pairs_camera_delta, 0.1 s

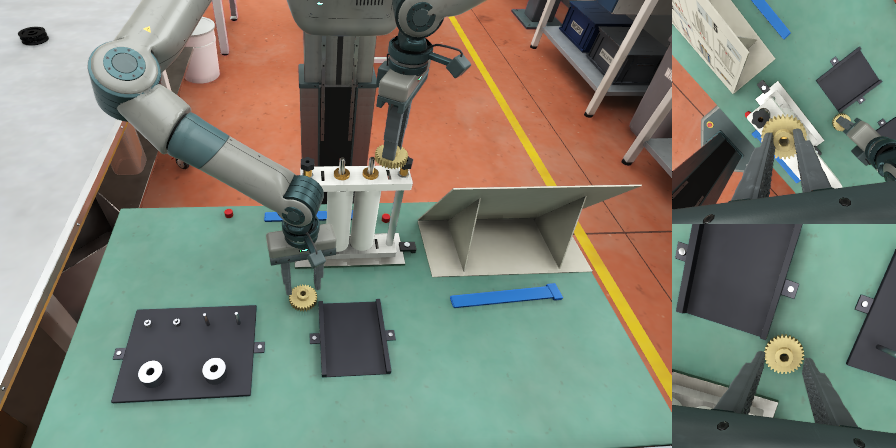R -72 134 934, -4 67 74, -97 15 -19, 52. L 109 -146 819, -5 67 74, -44 65 -62, 26. Base. Camera 1602, 4 -67 -74

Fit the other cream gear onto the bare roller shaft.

R: position x=+0 y=+0 z=+0 | L: position x=-2 y=+0 z=+1 rotation rx=+0.0 ry=-0.2 rz=-0.2 grip=-26 | base forward=+0 left=+0 turn_left=+0.0
